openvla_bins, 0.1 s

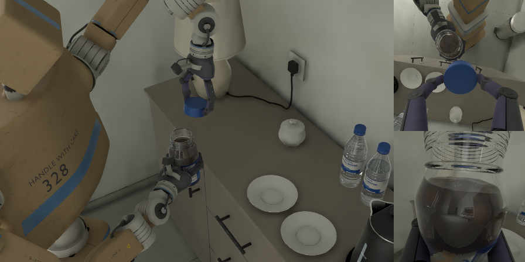R -13 57 1351, 42 -62 67, 90 20 -38, 0, tips 0 -11 135, 0 4 135. L 0 -71 1281, -8 83 56, -64 -47 61, 57, tips 0 39 146, 0 -35 146. Camera 1103, -6 -76 -65

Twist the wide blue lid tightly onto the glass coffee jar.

128 128 128 128 128 128 0 128 128 128 128 128 128 127 132 123 126 121 123 86 128 128 128 128 128 128
